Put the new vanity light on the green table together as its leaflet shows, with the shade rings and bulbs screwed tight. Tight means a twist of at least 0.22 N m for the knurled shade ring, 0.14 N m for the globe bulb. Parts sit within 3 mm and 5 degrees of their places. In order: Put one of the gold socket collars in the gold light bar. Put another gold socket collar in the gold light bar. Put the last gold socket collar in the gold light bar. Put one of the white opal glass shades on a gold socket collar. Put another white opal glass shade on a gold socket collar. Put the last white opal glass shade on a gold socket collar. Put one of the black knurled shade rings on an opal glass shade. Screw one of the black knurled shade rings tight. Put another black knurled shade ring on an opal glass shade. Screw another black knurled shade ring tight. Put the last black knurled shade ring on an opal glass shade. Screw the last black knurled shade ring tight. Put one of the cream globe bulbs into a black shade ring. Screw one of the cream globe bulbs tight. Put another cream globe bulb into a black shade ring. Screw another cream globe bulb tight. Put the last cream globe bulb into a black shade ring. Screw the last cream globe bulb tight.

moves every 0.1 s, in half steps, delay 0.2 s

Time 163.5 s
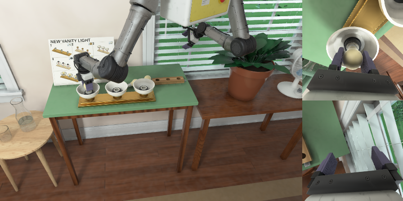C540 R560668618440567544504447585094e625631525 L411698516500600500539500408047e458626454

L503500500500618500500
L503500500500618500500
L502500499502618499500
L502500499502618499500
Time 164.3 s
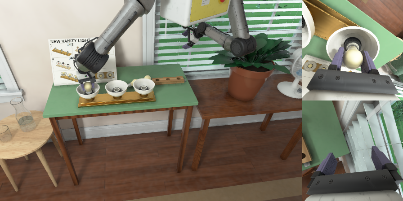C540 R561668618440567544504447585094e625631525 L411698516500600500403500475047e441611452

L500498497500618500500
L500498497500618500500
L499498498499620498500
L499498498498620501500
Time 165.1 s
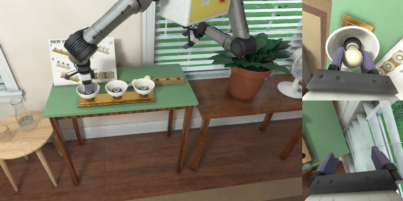C540 R561668618440567544504447585094e625631525 L411698516500600500489500599047e432602455

L500498500500620500500
L500498500500620500500
L500498500500610500511
L500498500500570500500
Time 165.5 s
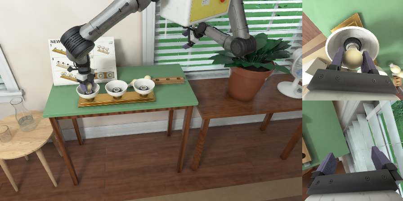C540 R561668618440567544504447585094e625631525 L411698516500600500569500573047e429599456

L500498500500528500500
hold
hold
hold
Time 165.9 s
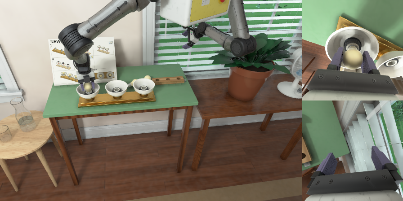C540 R561668618440567544504447585094e625631525 L411698516500600500593500538057e428598457

L500500500500492500500
L500500500500452500500
L500500500500410500500
L500500500500388500500
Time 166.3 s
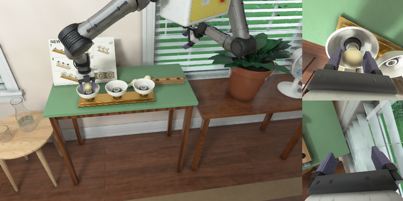C540 R561668618440567544504447585094e625631525 L411698516500600500590500543058e428598457

L500500500500382500500
L500500500500382500500
L501500502500384500500
L501500502500382500500
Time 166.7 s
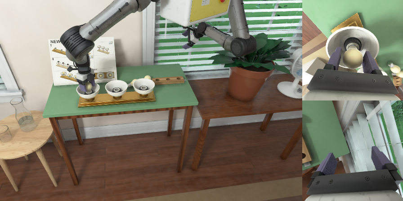C540 R561668618440567544504447585094e625631525 L411698516500600500532500595058e431600455

L500500500500382500500
L499500498500382500500
L500500500500384500500e524524493
L501502502499384498500
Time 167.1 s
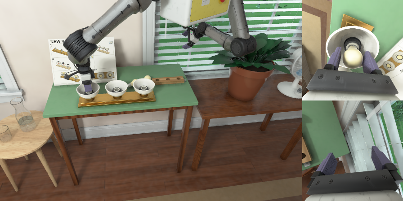C540 R561668618440567544504447585094e625631525 L411698516500600500450500587058e434604454

L500502500499382498500
L500500500498382501500
L500500500498382501500
L500500500500384500500
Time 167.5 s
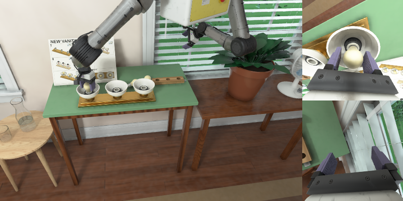C540 R561668618440567544504447585094e625631525 L411698516500600500402500520058e439609452

L500500500500384500500
L500500500500382500500
L501500502500382500500
L500502500500384500500
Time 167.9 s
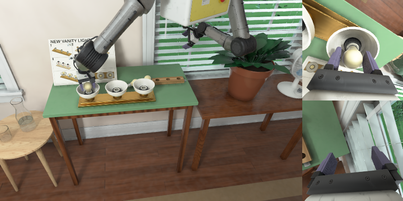C540 R561668618440567544504447585094e625631525 L411698516500600500420500440058e446615452

L500500500500384500500
L500500500500382500500
L500500500498382501500
L500502500498382501500
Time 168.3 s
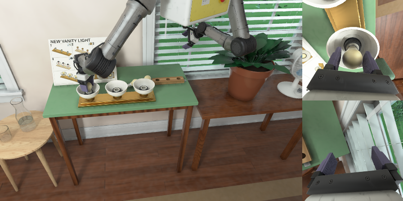C540 R561668618440567544504447585094e625631525 L411698516500600500492500400058e454623453

L500500500500384500500
L500500500500384500500
L500500500500384500500
L501500502498384501500
